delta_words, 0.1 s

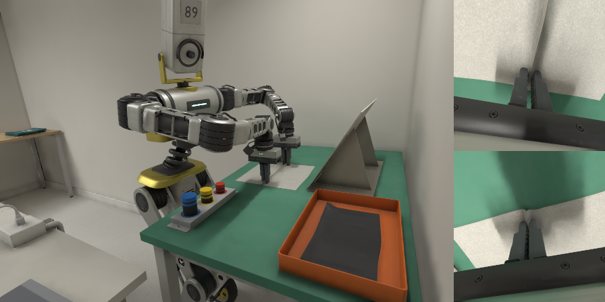R 118 353 887, 1 100 1, -83 0 56, 2. L 237 353 1072, 1 100 0, -82 0 57, 7. Base. Camera 366, -2 25 97, 100 7 0

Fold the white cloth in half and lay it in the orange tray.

R up 17 near 1 tipaway 0 open 2 L up 17 tipaway 0 open 1 B500500500
